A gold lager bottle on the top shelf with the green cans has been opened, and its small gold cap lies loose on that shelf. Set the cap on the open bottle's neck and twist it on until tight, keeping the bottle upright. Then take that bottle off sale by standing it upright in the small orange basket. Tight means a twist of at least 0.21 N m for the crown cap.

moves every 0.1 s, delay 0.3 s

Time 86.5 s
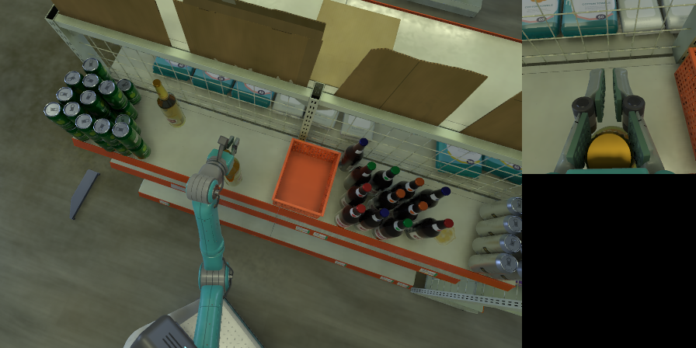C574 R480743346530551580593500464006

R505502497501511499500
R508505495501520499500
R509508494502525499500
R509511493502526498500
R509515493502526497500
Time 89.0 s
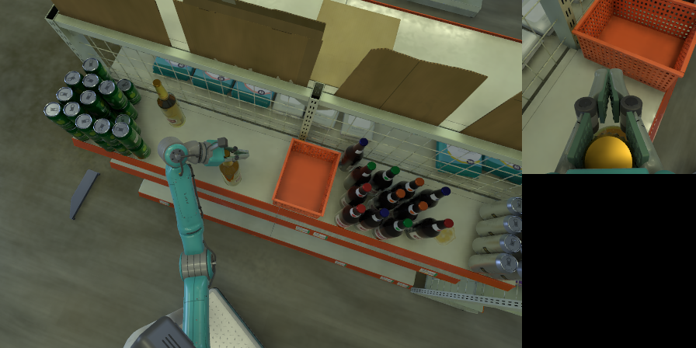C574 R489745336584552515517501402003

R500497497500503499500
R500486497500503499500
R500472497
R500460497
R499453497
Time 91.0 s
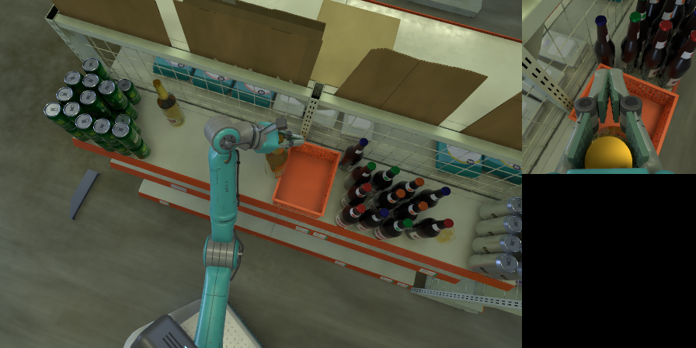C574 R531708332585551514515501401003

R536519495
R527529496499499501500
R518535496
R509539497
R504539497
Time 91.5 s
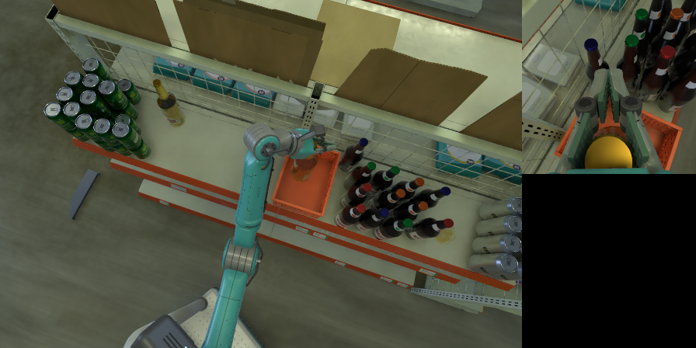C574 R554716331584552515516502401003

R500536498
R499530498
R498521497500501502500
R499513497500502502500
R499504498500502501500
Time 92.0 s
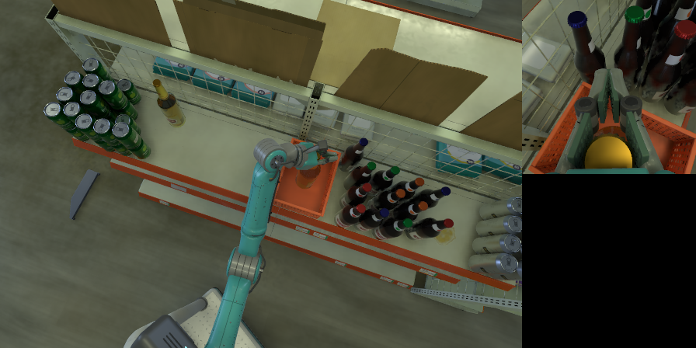C574 R558738330585551515517502401003

hold
hold
hold
R499497498
hold
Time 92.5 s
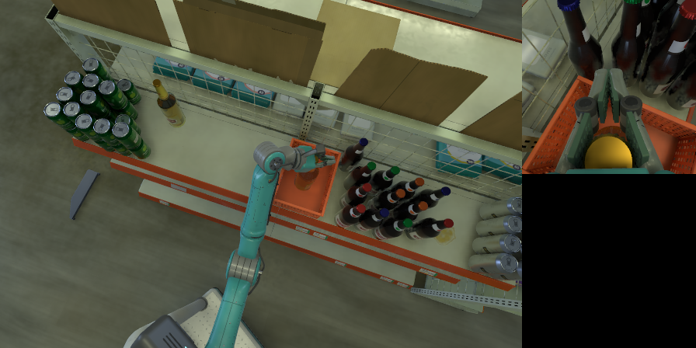C574 R558744330585551513515502401003

hold
hold
hold
hold
hold
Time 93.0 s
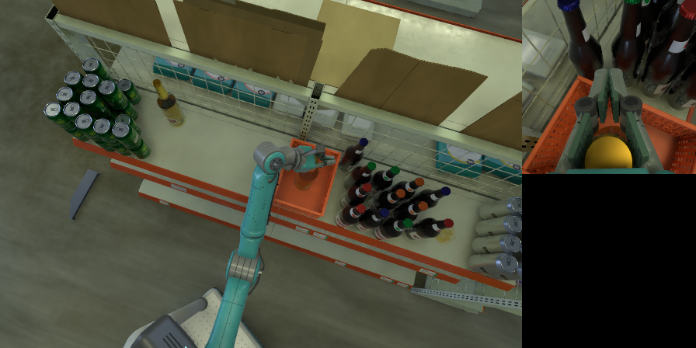C574 R558744330585551513515502401003

hold
R500498498500500500538
hold
hold
hold
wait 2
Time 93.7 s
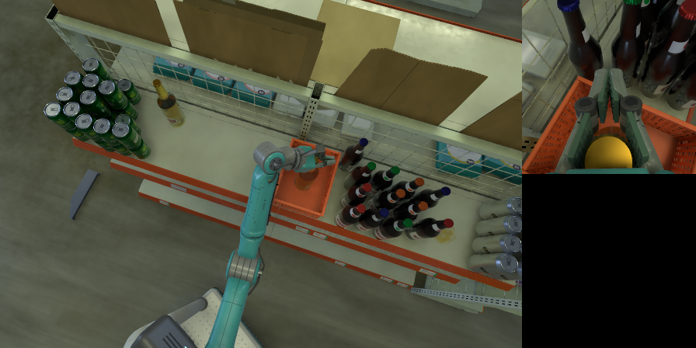C574 R558744330585551513515502401007

R498498499500500500526
R493496498499500502500
R486491496499500503500
R479484495500500503500
R473480495500500504500
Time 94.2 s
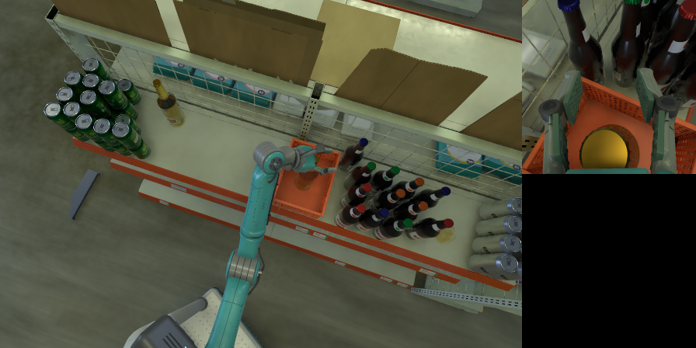C574 R557743330585552513515501401060

R468477494499500505500
R467476494499500505500
R470477494499500505500
R474481494499501505500
R481485495500501503500
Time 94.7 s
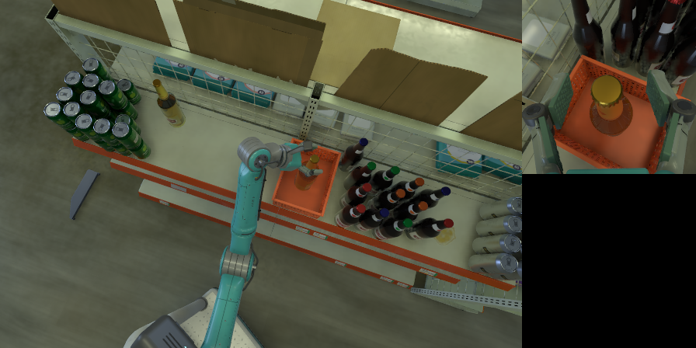C574 R543734328580558513515501401070

R488490497500500502500
R495494498
hold
R500499498
hold
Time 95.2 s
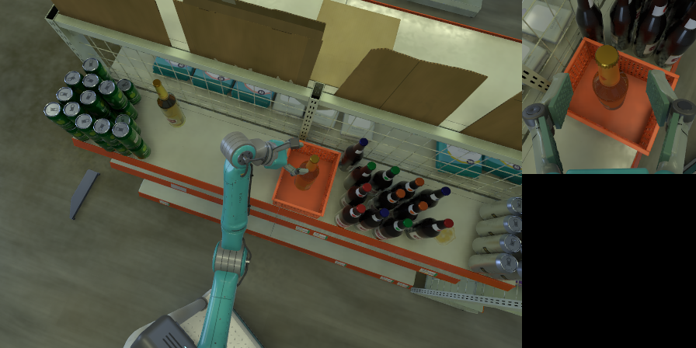C574 R533726326577563512515501401070

hold
hold
hold
hold
hold
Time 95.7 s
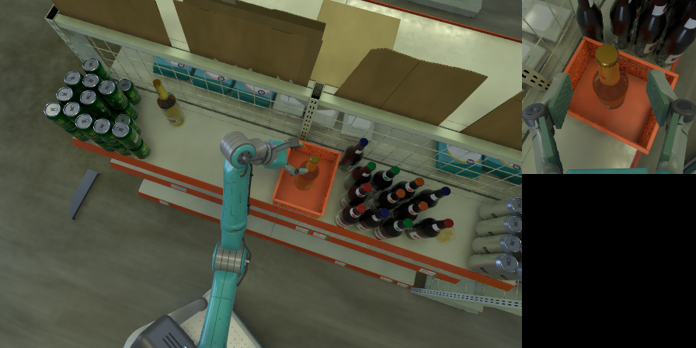C574 R532726326577563512514501401070

hold
hold
hold
hold
hold
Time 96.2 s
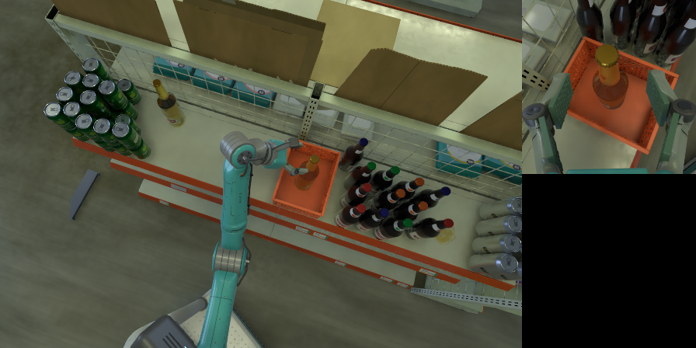C574 R533727326577563512514501401070

done
